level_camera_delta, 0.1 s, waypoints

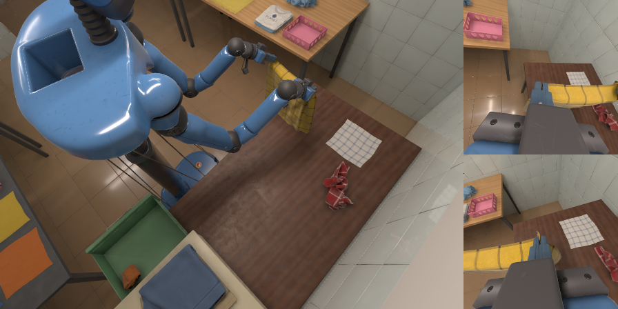R 288 860 707, 62 62 49, 62 0 -78, 2. L 127 860 909, 76 59 27, 44 -17 -88, 2. Base. Camera 1232, -8 90 42, 100 8 0

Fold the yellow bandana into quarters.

R553499478498489503501 L532500464490503496503 B500499500
